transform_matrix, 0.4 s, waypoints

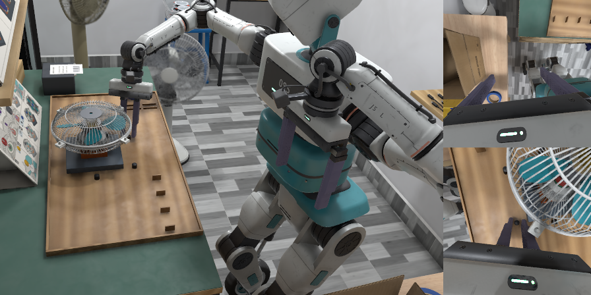R 437 -374 32, 16 28 -95, 86 -51 0, 24. L 281 279 307, 0 0 -100, 0 -100 0, 128. Base. Camera 788 803 865, -42 -70 -58, -89 45 10
right matrix: 0.480 0.862 0.161 0.437 0.815 -0.507 0.281 -0.374 0.324 -0.003 -0.946 0.032; gripper: 0.024
left matrix: 1.000 0.000 0.000 0.281 0.000 -1.000 0.000 0.279 0.000 0.000 -1.000 0.307; gripper: 0.128
base: 0.000 0.000 0.000

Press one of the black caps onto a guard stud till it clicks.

right matrix: 0.481 0.862 0.163 0.438 0.815 -0.507 0.280 -0.372 0.324 -0.002 -0.946 0.025; gripper: 0.000
